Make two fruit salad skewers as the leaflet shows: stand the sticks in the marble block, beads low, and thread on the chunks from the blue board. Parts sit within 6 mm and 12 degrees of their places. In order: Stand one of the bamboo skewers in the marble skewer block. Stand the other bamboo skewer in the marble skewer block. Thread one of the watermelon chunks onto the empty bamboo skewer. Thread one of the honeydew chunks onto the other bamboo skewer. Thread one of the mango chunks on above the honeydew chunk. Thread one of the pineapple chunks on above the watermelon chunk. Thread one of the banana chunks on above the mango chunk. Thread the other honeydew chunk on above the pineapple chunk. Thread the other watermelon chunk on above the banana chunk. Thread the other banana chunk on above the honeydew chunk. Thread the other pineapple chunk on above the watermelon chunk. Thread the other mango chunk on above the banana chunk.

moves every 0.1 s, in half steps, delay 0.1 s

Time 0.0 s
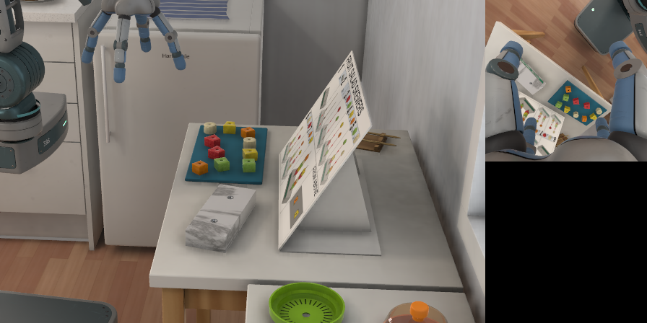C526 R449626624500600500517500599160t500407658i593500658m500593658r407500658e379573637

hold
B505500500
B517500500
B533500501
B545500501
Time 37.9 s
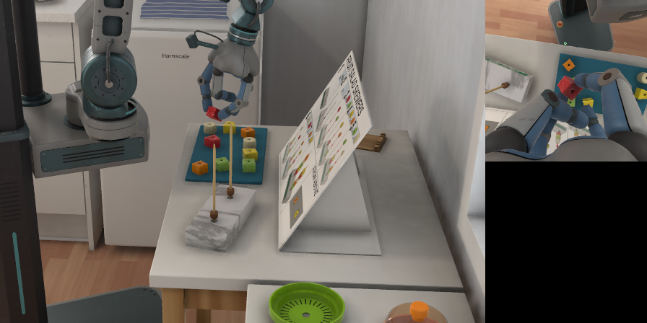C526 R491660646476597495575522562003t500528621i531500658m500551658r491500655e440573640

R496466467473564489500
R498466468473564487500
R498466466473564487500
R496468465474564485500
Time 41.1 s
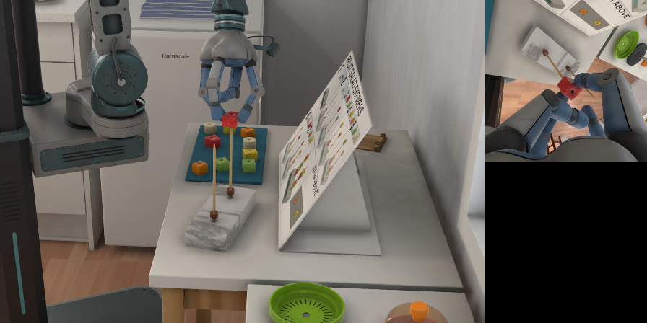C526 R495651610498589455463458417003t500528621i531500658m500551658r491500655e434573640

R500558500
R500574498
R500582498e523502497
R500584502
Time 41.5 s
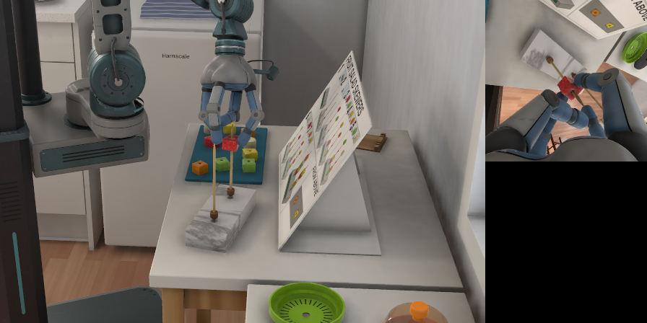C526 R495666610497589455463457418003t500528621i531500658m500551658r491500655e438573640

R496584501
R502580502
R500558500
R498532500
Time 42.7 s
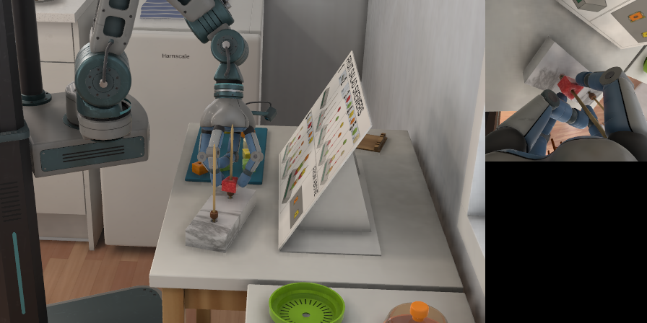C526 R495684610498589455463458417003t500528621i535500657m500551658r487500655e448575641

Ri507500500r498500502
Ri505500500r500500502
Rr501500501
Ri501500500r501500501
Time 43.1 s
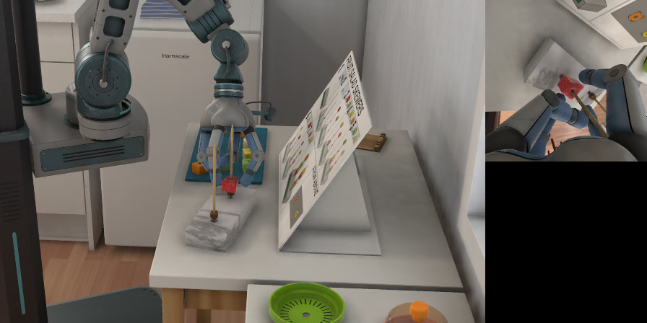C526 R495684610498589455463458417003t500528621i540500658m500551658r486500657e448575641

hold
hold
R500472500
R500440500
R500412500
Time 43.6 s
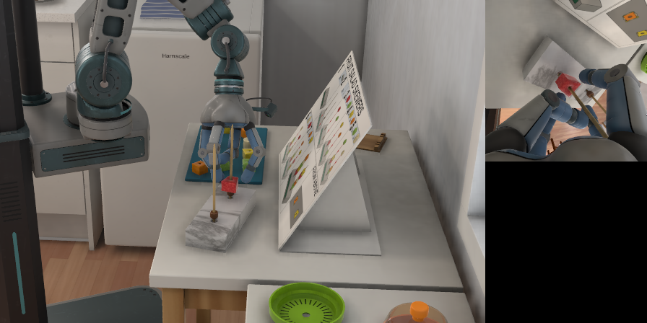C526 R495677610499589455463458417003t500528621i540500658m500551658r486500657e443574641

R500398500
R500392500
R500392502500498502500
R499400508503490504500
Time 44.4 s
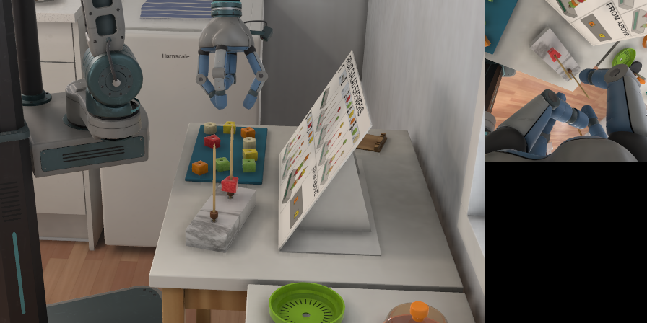C526 R495643616504593465491465407003t500529621i540500658m500551658r486500657e428573638

R495498540519434510500
R495498540517432508500
R497500540517432506500
R495500540516432502500e450502500
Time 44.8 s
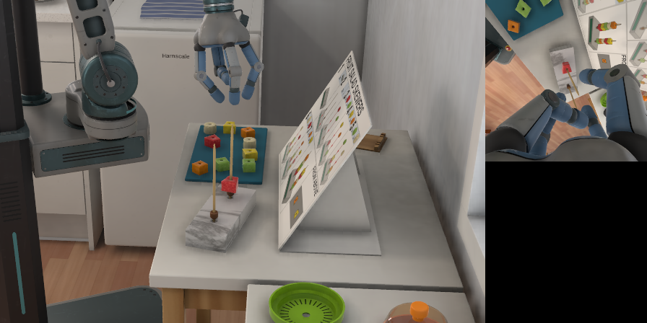C526 R494643626512598482545479413003t500529621i540500658m500551658r486500657e418575636

R497500540514432498500e449502504
R495506542515432494500e454502510
R497518540513432492500
R495536540511432489500
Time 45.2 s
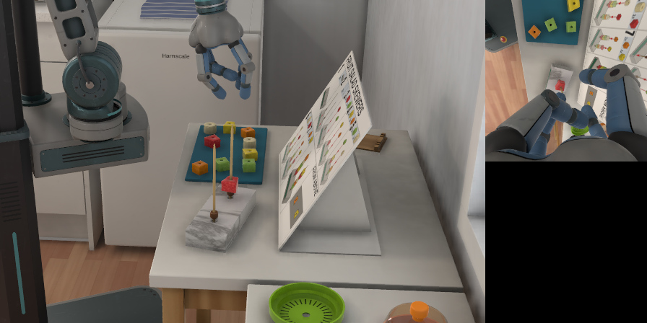C526 R494645633520598497578482439003t500529621i540500658m500551658r486500657e409575637

R495554542512432487500
R497574542510432485500
R497588540508434481500
R497596538507436479500
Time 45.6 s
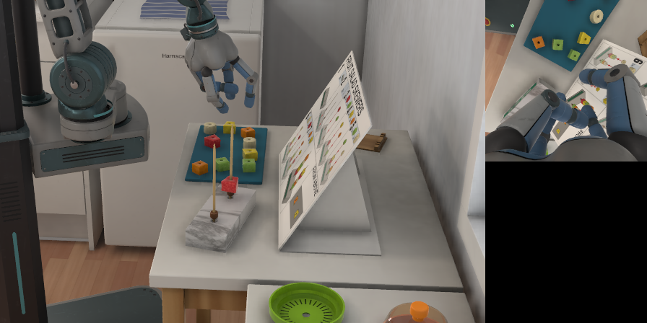C526 R494662644528594516596473488003t500529621i540500658m500551658r486500657e408574639

R497600538505440476500e542490489
R496602532503450478500e557494481
R493598525502460480500e565504480
R496582518502474486500e559512483
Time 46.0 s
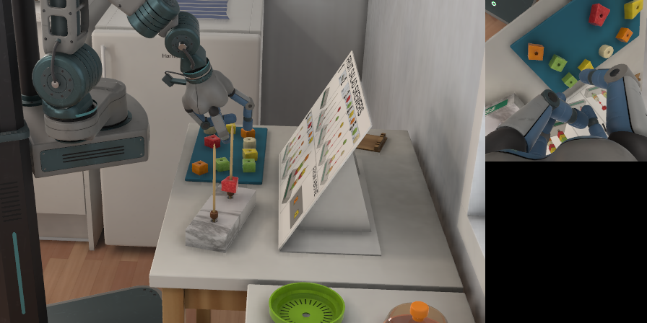C526 R493681650533590528590461518003t500529621i540500658m500551658r486500657e420573636

R499560508501488492500
R500532502
hold
R500502500
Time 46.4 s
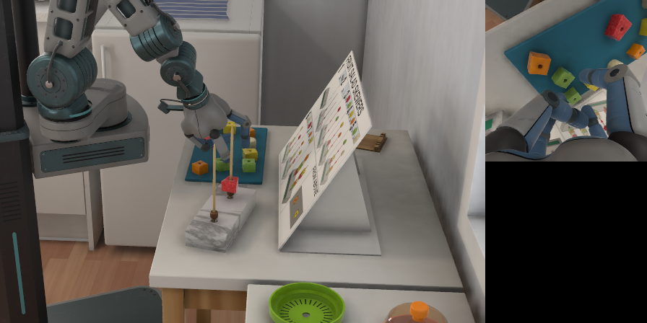C526 R493689651535589530588458523003t500529621i540500658m500551658r486500657e427575634

Re493506505
hold
hold
hold
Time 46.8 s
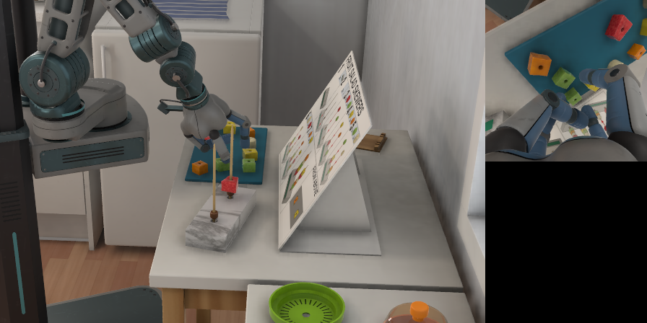C526 R493689651535589530588458523003t500529621i540500658m500551658r486500657e426576635

hold
hold
R500508500498494500500
R500518500498490500500
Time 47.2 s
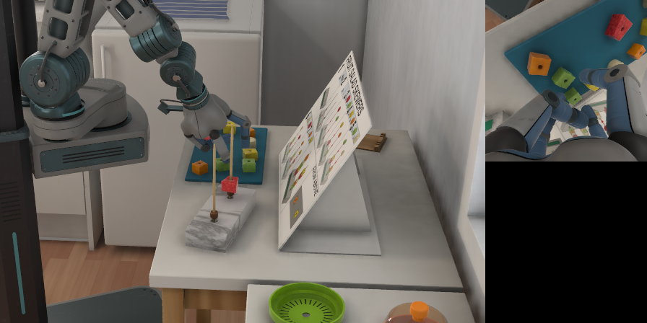C526 R493690651534589530587458524003t500529621i540500658m500551658r486500657e426576635

R500526498500492500500
R500528498
R500522500
R500512500
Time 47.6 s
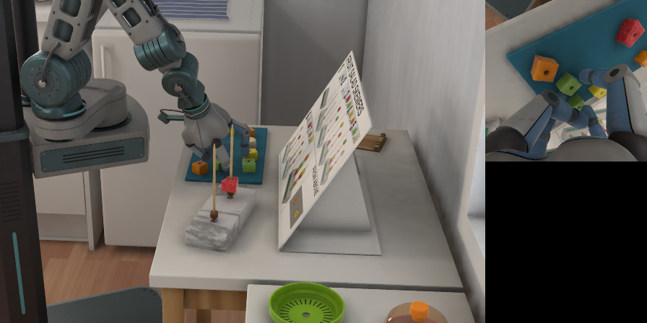C526 R493695651533589532586458528003t500529621i540500658m500551658r486500657e432578633

hold
hold
Ri494500501
Rr510500495
Ri494500500
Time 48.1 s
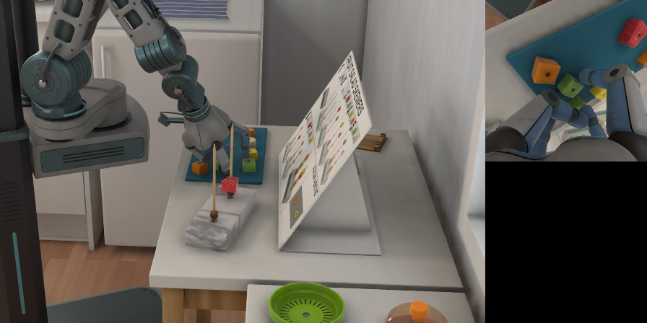C526 R493696651533589531586458528003t500529621i537500658m500551658r488500657e432578633

Ri494500499r509500495
Ri491500498r506500497
Ri490500498
Ri489500497
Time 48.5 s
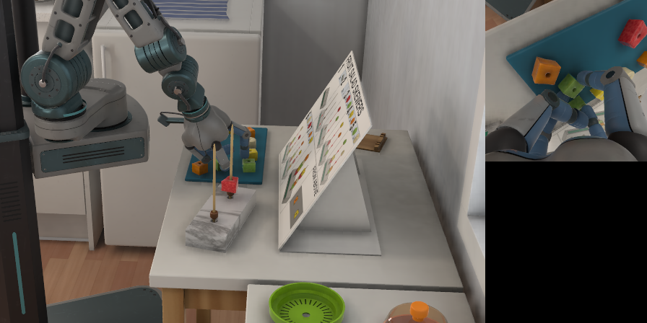C526 R493696651533589531587458528003t500529621i535500659m500551658r493500655e432578633

Ri489500497
hold
Ri489500497
hold
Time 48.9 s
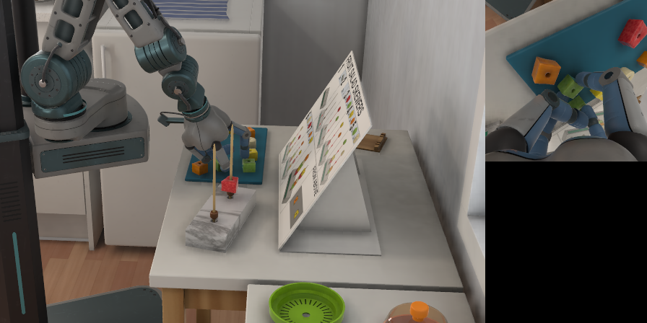C526 R493696651533589531587458527003t500529621i533500658m500551658r492500655e432578633

hold
R500470500
R500440500
R498418498
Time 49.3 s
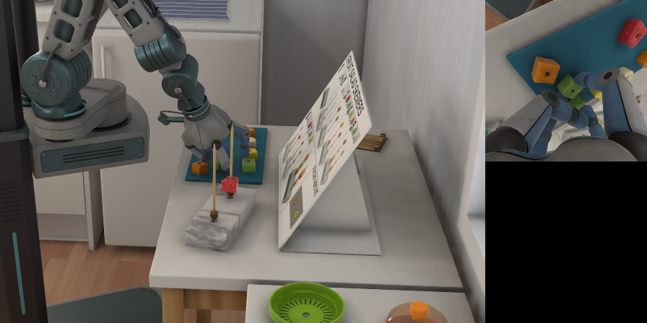C526 R493691651533589531586458527003t500529621i532500658m500551658r491500656e427576634

R499406492500502502500
R500396488500504502500
R500390484
R500390480500504502500
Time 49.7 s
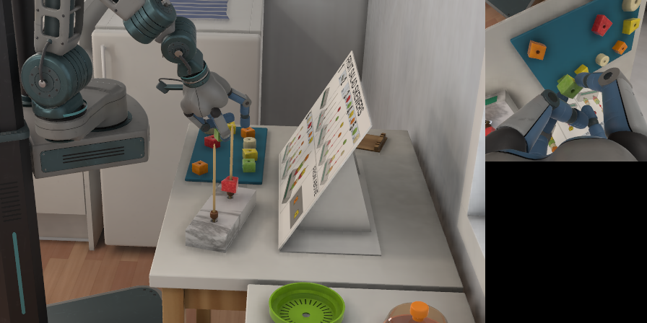C526 R493667648534589530587458526003t500529621i532500658m500551658r491500656e411573638

R501392474500506502500
R501400460500510502500
R499410441500514502500
R500500500500500500500
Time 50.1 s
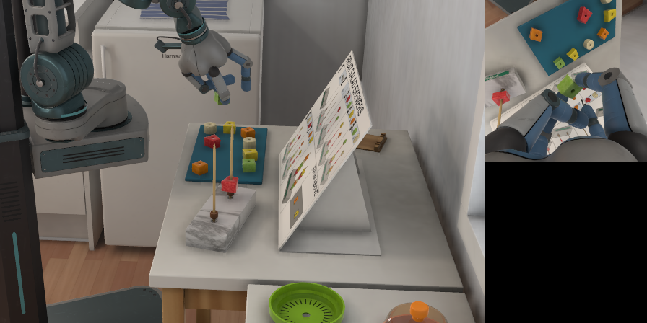C526 R493646640535590527589459519003t500529621i532500658m500551658r491500656e405574641

hold
hold
hold
hold
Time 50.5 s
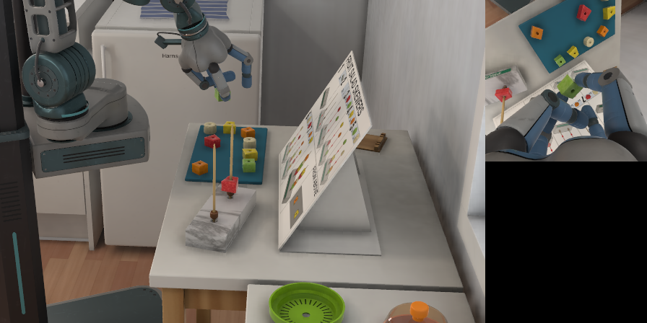C526 R493650643535589528588459522003t500529621i532500658m500551658r491500656e405574641

R502500496
R499490474500506500500
R499480447500514502500
R499474429500518502500
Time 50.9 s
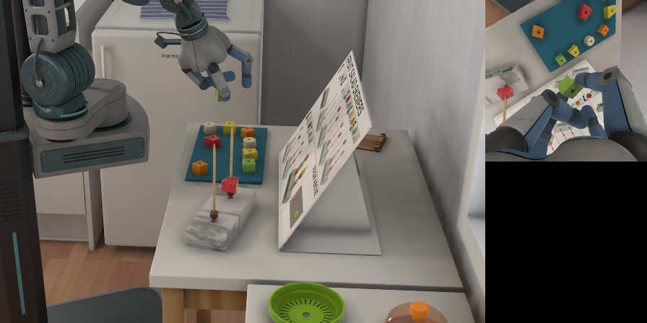C526 R492648637536590526590459518003t500529621i532500658m500551658r491500656e405574641

R500500500500500500500
hold
hold
hold
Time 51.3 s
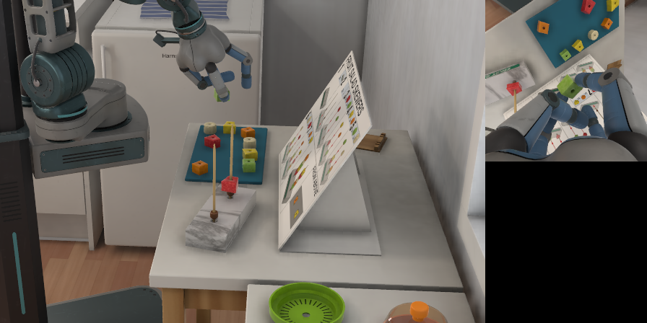C526 R492648637536590526590459518003t500529621i532500658m500551658r491500656e405574641

hold
hold
B498500495
B493500482
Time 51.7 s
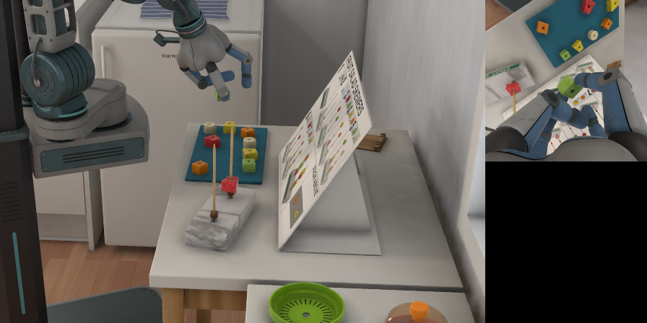C526 R492648637536590526590459517003t500529621i532500658m500551658r491500656e405574641

B487500464
B482501448
R498500498 B479501438
B478501435
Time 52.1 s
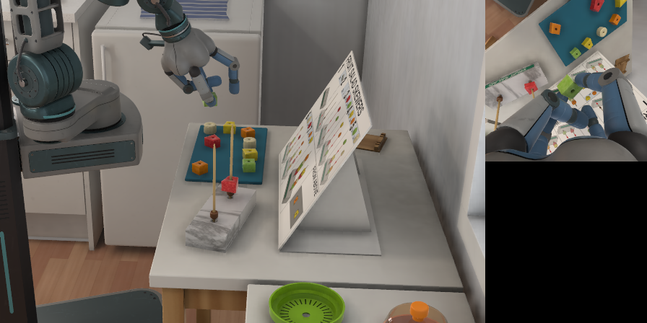C526 R479648623539590521591459504003t500529621i532500658m500551658r491500656e393574639

B478501438
B480501445
B484501457
B490501474
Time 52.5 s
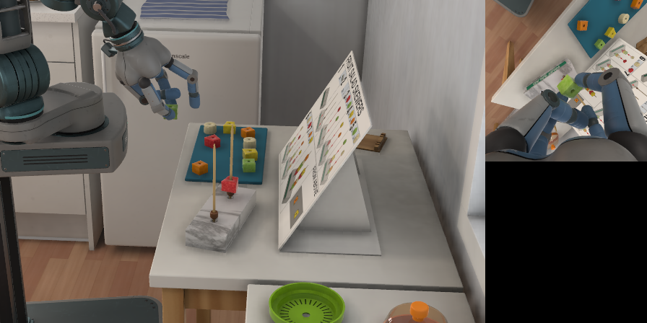C526 R463648610542590514591459490003t500529621i532500658m500551658r491500656e379574639

hold
R504500502
hold
hold
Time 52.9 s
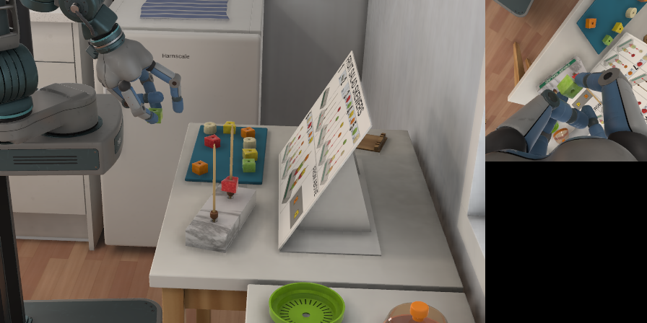C526 R460648608542590513590459487003t500529621i532500658m500551658r491500656e378574639

hold
hold
R521490480500504500500 B500500500
R541480459500508500500
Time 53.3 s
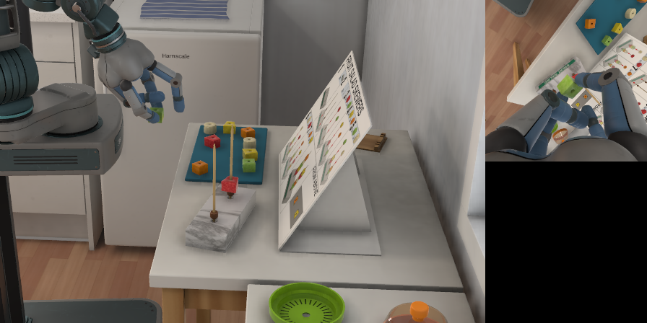C526 R460648608542590513590459487003t500529621i532500658m500551658r491500656e379573638

R560474439500512500500
R569470430500514500500
R572468426500514498500
R574472427500514498500
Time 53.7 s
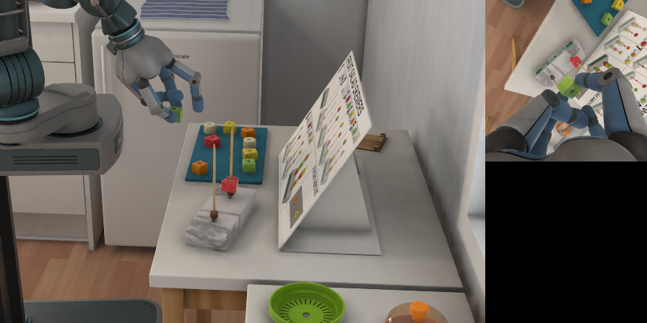C526 R475641592543590509589459478003t500529621i532500658m500551658r491500656e392574627

R572492426498514498500
R569514430498514498500
R555528446498512498500
R537530462498508498500
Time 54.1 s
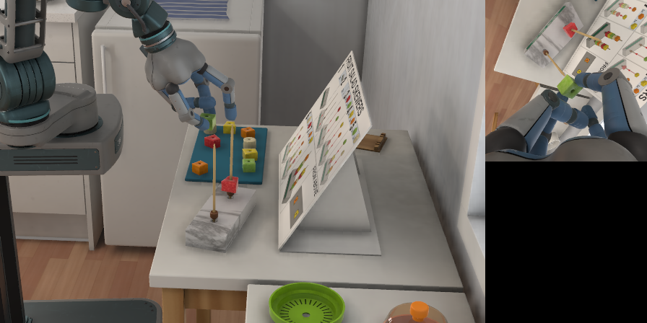C526 R488642579544589506586459470003t500529621i532500658m500551658r491500656e406576616

R516520482
hold
hold
hold
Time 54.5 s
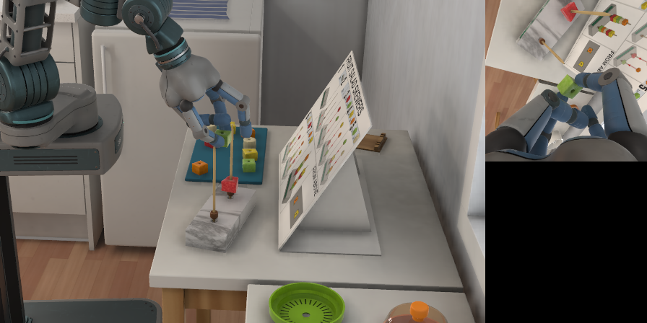C526 R491645575545589504585458469003t500529621i532500658m500551658r491500656e407577615

R492500519496504500500
R483502536494506501500
R481504536
R489510521498504502500
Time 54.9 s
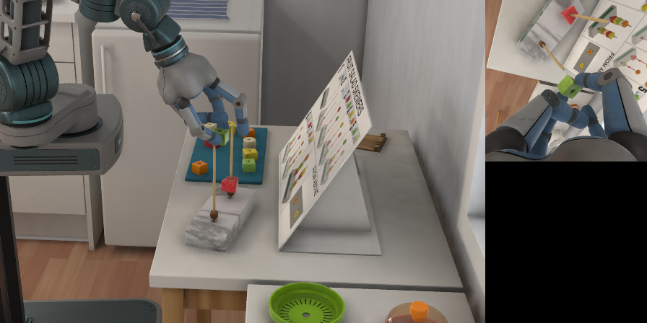C526 R489646580545589501585458468003t500529621i532500658m500551658r491500656e403575621

R495518507
R500522504
R500530502
R500540500
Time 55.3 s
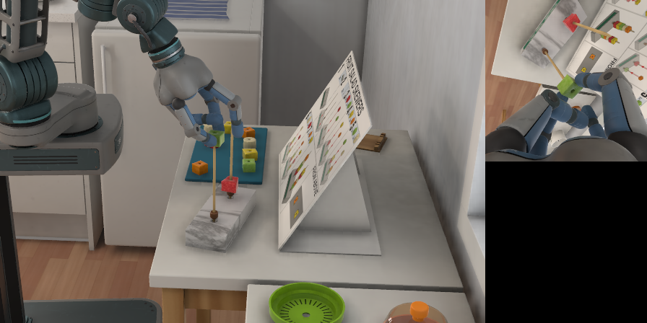C526 R488650582544590500584458467003t500529621i532500658m500551658r491500656e403575621

R502558500
R502576500e514512482
R502584500
R498584500
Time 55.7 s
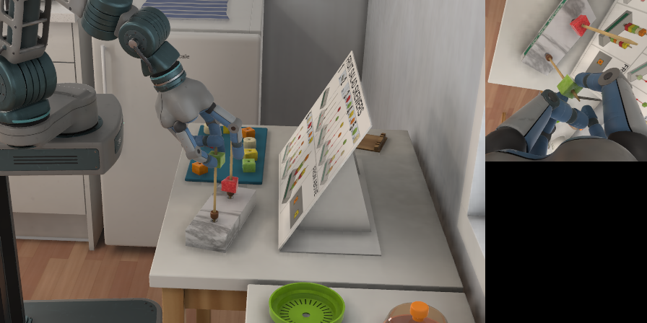C526 R488664582544590500585458467003t500529621i532500658m500551658r491500656e406577618

R500584502
R498580500
R498558500
R498534500
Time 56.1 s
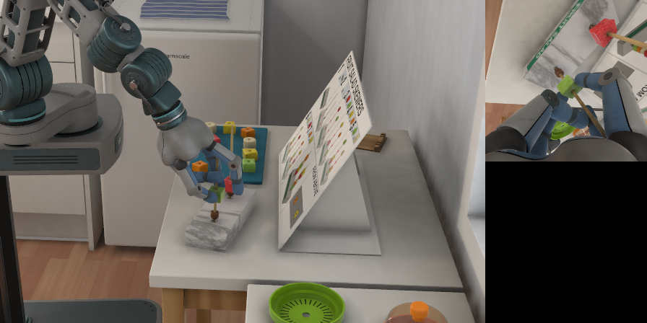C526 R488681582544590500585458467003t500529621i532500658m500551658r491500656e412580613

R500514502
hold
hold
Ri506500500r495500500
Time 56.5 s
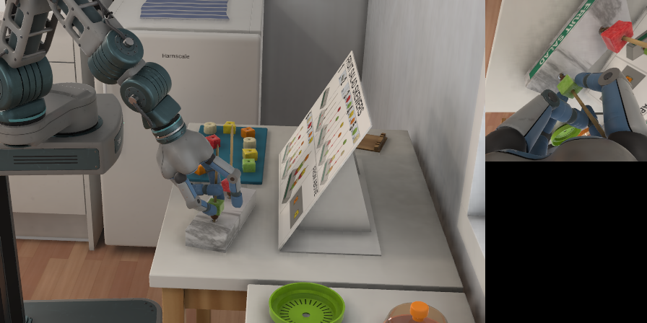C526 R488684582544590500584458467003t500529621i532500658m500551658r491500656e413581613

Ri505500499
hold
Ri505500499r496500500
Ri507500500r495500501
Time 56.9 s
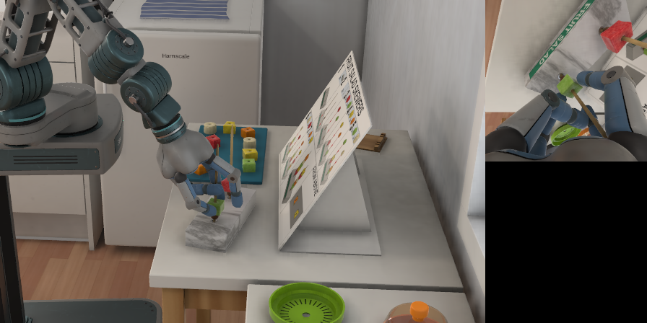C526 R488684582544590500584458467003t500529621i536500658m500551658r487500656e413581613

Ri507500501
Ri508500500r497500502
hold
hold
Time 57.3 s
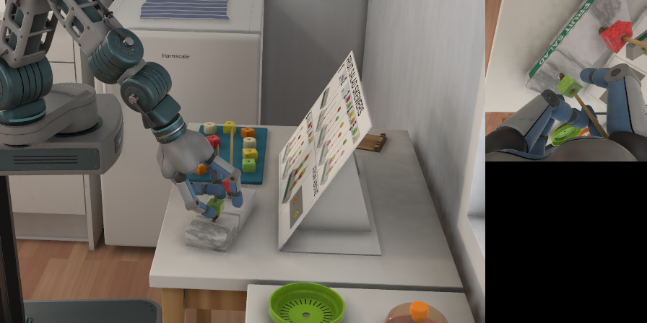C526 R488684582544590500584458467003t500529621i544500658m500551658r482500657e413581613

R500472500t500470526i483500500m500478500r489500500
R500440500t500447535
R500414500t500451530
R500402500t500470513
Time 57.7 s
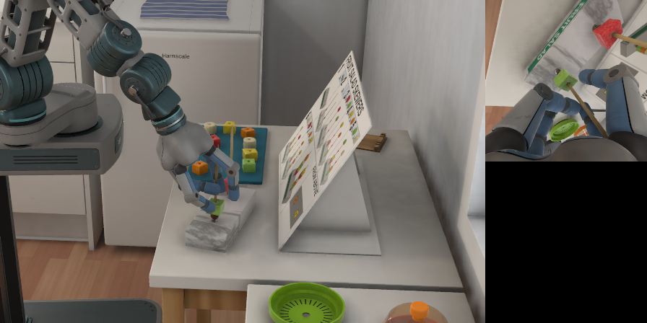C526 R488675582545590500584458467022t500493650i533500658m500534658r474500657e408578616

R500394500t500487504
R500394502t500494502
R501398510502500502500
R499410526503504506500
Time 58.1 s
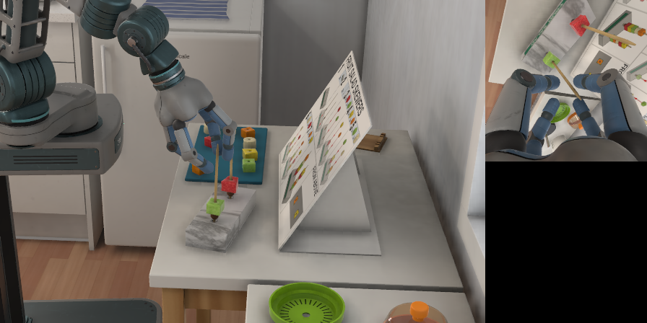C526 R488650583544590500584458467038t500472658i529500658m500529658r471500657e402575622

R495444560504510513500
R493478592506514519500
R491498608507518521500
R490502610507520521500
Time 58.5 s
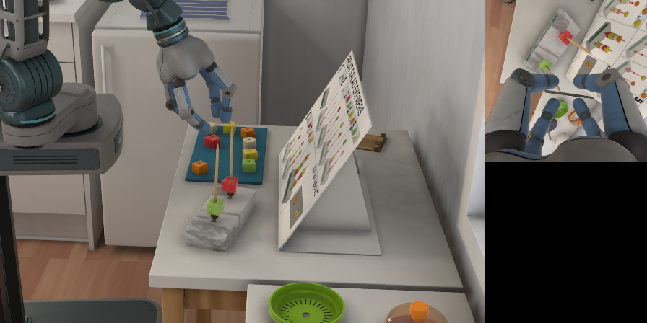C526 R487643597536593499585467458038t500472658i528500658m500529658r471500657e399573628

R489502607507518523500
R491502608505518523500
R491508608505518523500
R491516606503518523500
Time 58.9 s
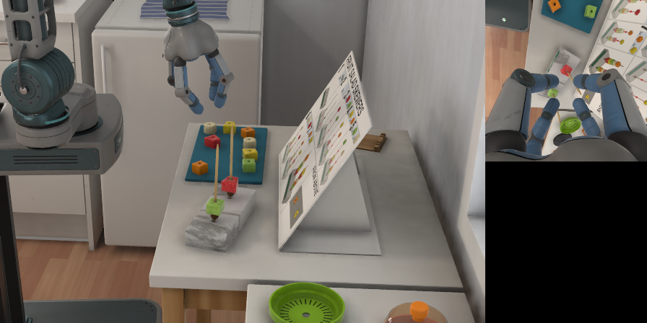C526 R484644623519598499581484444038t500471658i528500658m500529658r471500657e400573629

R490532599503518521500
R493548592502516518500
R493568576502514514500
R495586558502510512500e546504516
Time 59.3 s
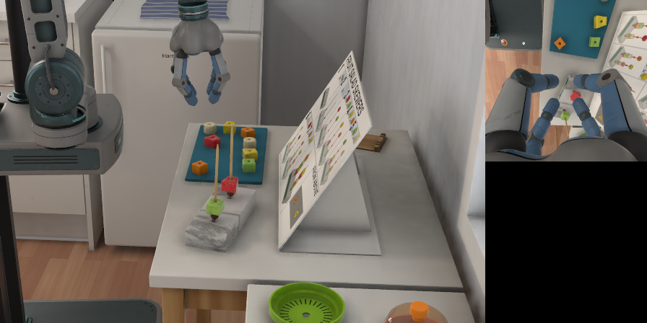C526 R481654642505600499575495434038t500471658i528500658m500529658r471500657e409573629

R495598538503506508500
R495604526501504504500
R500602516502502502500
R499596512502502500500
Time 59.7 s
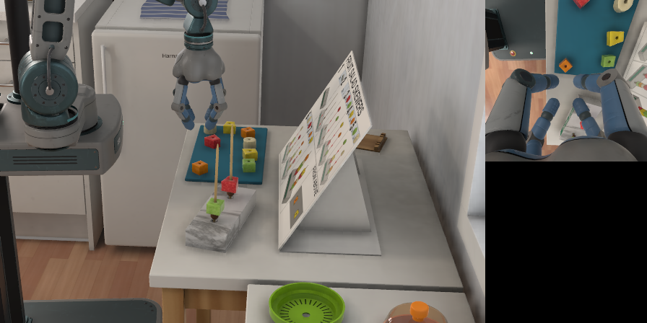C526 R481673648500600499572499431038t500471658i528500658m500529658r471500657e420575633

R497578508
R500558504
R500532500502500500500
hold
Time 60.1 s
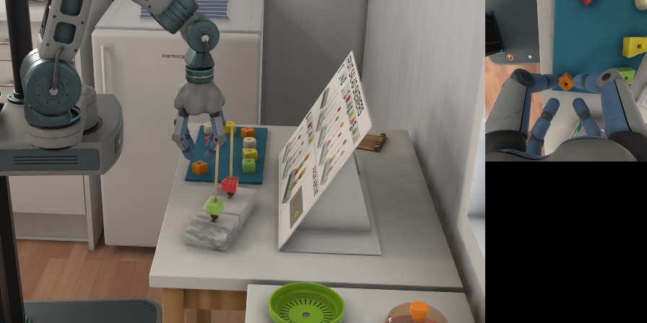C526 R480688650500600499572500430038t500471658i528500658m500529658r471500657e427577635

hold
hold
R502508498
R502518498500502498500
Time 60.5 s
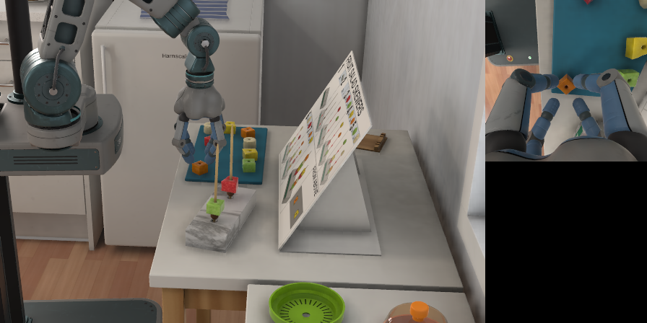C526 R480688650500600500572500430038t500471658i528500658m500529658r471500657e428577635

R500526500
R498528500
R500522500
R500512500
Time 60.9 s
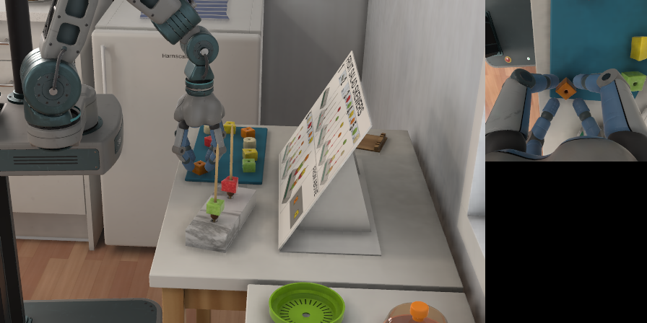C526 R480694650500600500571500429038t500471658i528500658m500529658r471500657e431578636

hold
R500500500
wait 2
Rt500506500i494500500m500495500r505500500
hold
